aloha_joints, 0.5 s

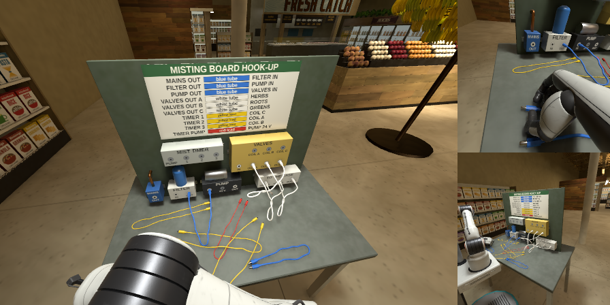R joints -83 41 108 -90 51 164, 294 590 781, 16 44 -88, 94 -34 0, 10, tips 24 44 154, 25 90 157, 9 61 105, -14 57 94, -30 56 84. Torso joints 502. Base. Camera 27 163 1584, 81 3 -59, 4 -100 0
[-1.450, 0.714, 1.888, -1.568, 0.891, 2.861, 0.07, 0.024, 0.044, 0.154, 0.025, 0.090, 0.157, 0.009, 0.061, 0.105, -0.014, 0.057, 0.094, -0.030, 0.056, 0.084, 0.502, 0.000, 0.000, 0.000]

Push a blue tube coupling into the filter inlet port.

[-1.451, 0.714, 1.889, -1.569, 0.890, 2.863, 0.02, 0.024, 0.048, 0.154, 0.025, 0.083, 0.157, 0.009, 0.062, 0.105, -0.014, 0.057, 0.093, -0.030, 0.056, 0.084, 0.502, 0.000, 0.000, 0.000]
